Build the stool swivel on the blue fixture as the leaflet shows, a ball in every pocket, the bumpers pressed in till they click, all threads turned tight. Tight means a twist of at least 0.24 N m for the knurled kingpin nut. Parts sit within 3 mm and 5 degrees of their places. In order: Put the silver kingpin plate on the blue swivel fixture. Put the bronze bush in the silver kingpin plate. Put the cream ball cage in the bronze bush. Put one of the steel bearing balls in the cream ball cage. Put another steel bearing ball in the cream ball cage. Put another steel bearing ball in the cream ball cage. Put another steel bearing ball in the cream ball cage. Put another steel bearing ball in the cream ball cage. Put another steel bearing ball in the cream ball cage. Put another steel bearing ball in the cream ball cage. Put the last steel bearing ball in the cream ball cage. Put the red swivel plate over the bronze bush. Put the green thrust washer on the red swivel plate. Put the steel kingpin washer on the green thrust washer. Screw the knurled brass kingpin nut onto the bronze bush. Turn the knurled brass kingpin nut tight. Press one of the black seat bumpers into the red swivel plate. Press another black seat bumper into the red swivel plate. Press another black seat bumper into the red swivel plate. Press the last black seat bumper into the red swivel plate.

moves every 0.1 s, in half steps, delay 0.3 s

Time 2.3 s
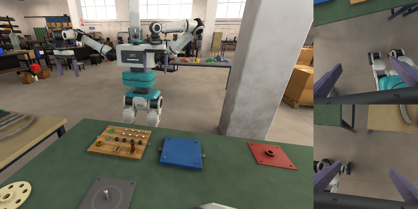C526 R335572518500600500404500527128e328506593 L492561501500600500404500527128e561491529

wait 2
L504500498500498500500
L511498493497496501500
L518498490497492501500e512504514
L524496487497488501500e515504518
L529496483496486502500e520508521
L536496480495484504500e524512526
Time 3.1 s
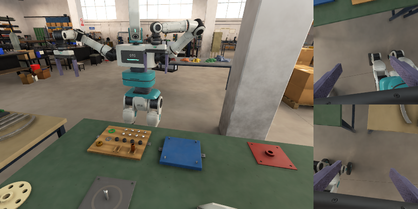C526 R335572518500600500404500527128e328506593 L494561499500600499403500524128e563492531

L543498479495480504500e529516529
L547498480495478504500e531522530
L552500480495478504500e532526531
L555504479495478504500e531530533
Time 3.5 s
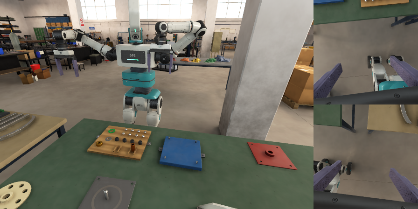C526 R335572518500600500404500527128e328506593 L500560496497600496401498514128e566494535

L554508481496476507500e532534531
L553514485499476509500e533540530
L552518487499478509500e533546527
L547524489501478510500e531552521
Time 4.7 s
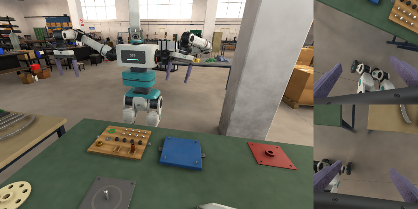C526 R335572518500600500404500527128e328506593 L527574487480598493407479470128e587524548

L480540490505504499500e497544458
L477536491505506499500e494536456
L476534490505506496500e490530459
L477530488501508494500e486524457
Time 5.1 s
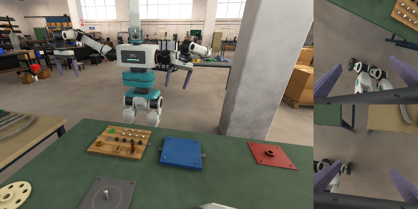C526 R335572518500600500404500527128e328506593 L524584485477597498408477468128e588536543

L478526489501508491500e486518457
Re500496500 L480522490501508491500e484506460
L483520490499508490500e485500463
Re502498501 L485514486498508487500e483496462
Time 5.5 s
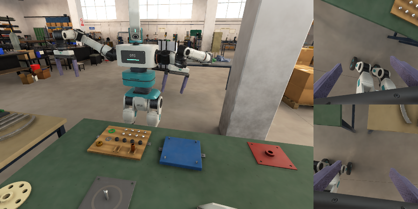C526 R335572518500600500404500527128e328506593 L519591483480598502406481473128e586543533

Re503498502 L490512489498508487500e483492466
Re500506500 L495508490497506489500e486492473
L496508491497504489500e487494478
L496506491497504489500e490490482
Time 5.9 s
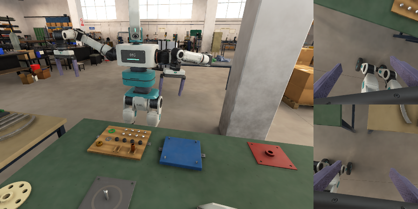C526 R335572518500600500404500527128e328505593 L516594480489599503403489478128e582543525

L498504492498504492500e490490485
L500502493497504493500
L500500496499502495500
L499500497
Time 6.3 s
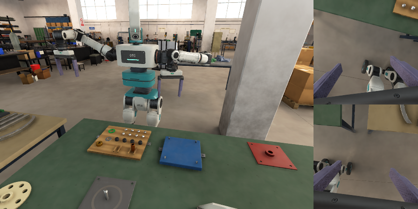C526 R335572518500600500404500527128e328505593 L515596478497600501402497482128e579541519

hold
hold
hold
hold
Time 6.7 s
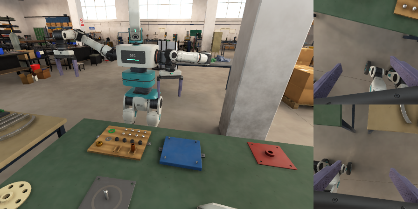C526 R335572518500600500404500527128e328506593 L515596477500600500401500483128e578541517

R495500501500502500500
R485500505498504499500
R476500509497508498500
R469500512497510498500e495510523
R464500513495512497500e497508524
R457502516493514496500e494516529
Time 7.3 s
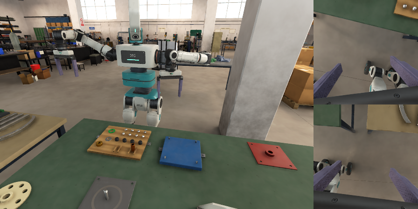C526 R333572519500600500404500528128e328506594 L515596477500600500401500483128e578541517

R453508520493516496500e492524533
R449512523493518496500e492530533
R449518523494518494500e490536532
R451524524494518491500e490542532
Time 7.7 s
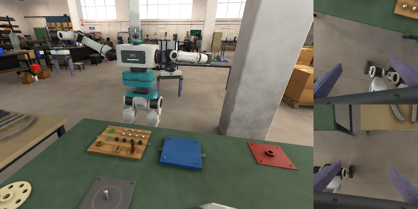C526 R324573522503600494408505538128e326511602 L515596477500600501401500483128e578540517

R453532523495516490500e491544527 L500500500498500499500
R459540522495516490500e490552524
R464548518496514488500e490554517
R473554509495512485500e489558510
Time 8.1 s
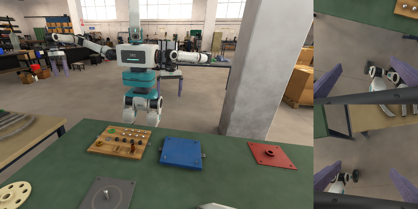C526 R314576526507599489413512548128e325518607 L515596477500600500401500483128e578540517

R480560502497510486500e488564500
R488564493498506487500e489564491
R499566483498502487500e489558479
R507564474500498488500e491560473
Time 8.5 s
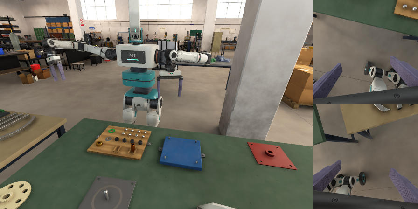C526 R306588530517597483421524557128e322534611 L515596477500600500401500483128e578540517

R515560464501496491500e491554462 Le499498502
R520554456501494494500e493546454
R521546450502490497500e494536445
R523538446503488499500e496524441 Le497496501
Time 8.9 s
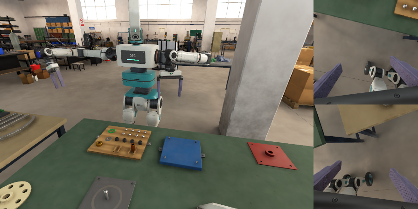C526 R306600527526595482424531558128e320544607 L515596477500600500401500483128e578540517

R523528443503486502500e498512438
R520522444504484505500e500504434
R517512445504484509500e502498436
R514504446504486512500e506496440
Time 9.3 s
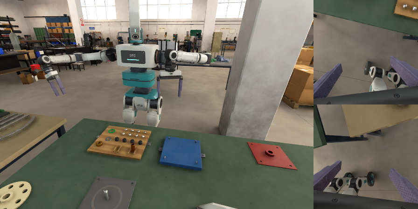C526 R310611516530594486422533553128e319552595 L515596477500600500401500483128e578540517

R509496450503486514500e506484440
R503490453503486514500e507478441
R498482457504488516500e509476450
R495478462503490518500e509472459
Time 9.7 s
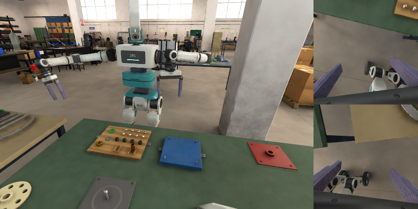C526 R315614503525597493414526543128e320551577 L515596477500600500401500483128e578540517

R492476467501490517500e508474463
R490474470502492515500e508476467
R489474475502494515500e511472470
R489476479502494513500e509476477
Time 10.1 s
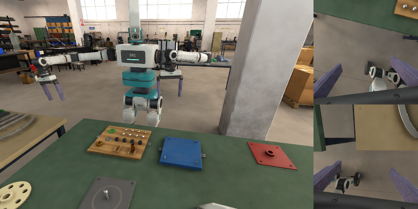C526 R314610495515599498408515536128e322547569 L515596477500600500401500483128e578540517

R490480485501496510500e508480484
R493484489500498507500
R495490492500498507500
R498496496
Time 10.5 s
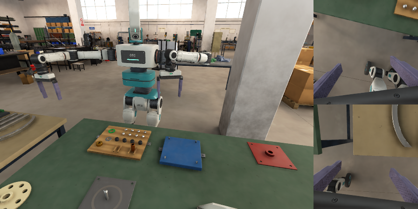C526 R312605489505600500405504531128e324541563 L515596477500600500401500483128e578540517

hold
hold
hold
B500500502
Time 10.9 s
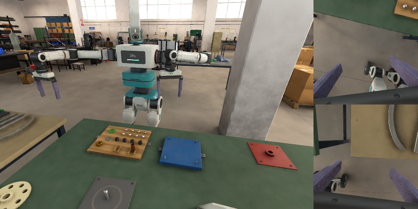C526 R311602487500600500405500530128e325539561 L515596477500600500401500483128e578540517

B502500507
B504500515
B505500523
R501500498 L503500499 B507500530
R503498499 B509500537
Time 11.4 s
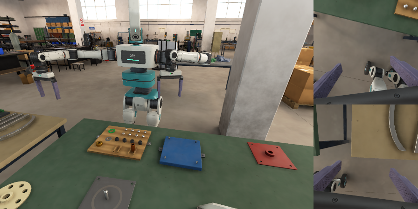C526 R312602486500600500404500529128e325539560 L516596478500600500402500482128e578540518

B511501545
B512501551
R501500498 B513501557
L502500501 B515501563
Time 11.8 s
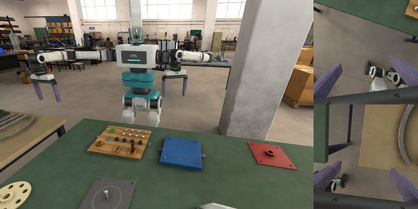C526 R322602468500600500402500519128e328539539 L526596481500600500404500472128e585540530

B516501568
R501500498 B517501572
B517501575
B518501578
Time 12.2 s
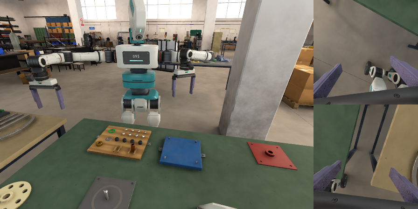C526 R342602443500600500400500504128e335539518 L541596488500600500409500458128e591540543

B519501580
B520501582
B520502583
R502500501 L499500502 B519502583
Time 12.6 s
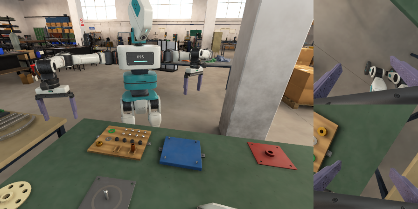C526 R376602413500600500402500481128e353539484 L560596502500600500421500438128e596540567

B519502582
B519501581
L500500500 B518501579
B518501576
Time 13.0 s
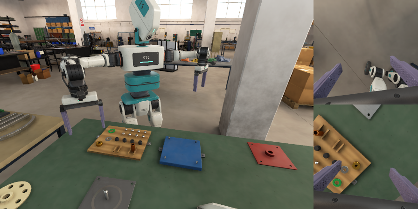C526 R421602389500600500410500457128e381539453 L577596522500600500439500421128e596540594

B517501572
B516501567
R498500499 B514501562
L500500500 B513501557
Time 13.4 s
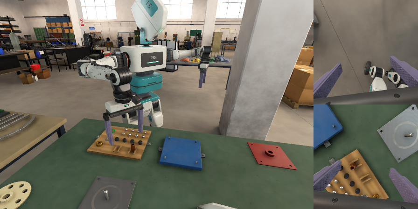C526 R468602379500600500423500437128e414539430 L588596544500600500460500408128e589540619

B512501551
B511500544
R498500499 B509500538
L499500497 B507500531
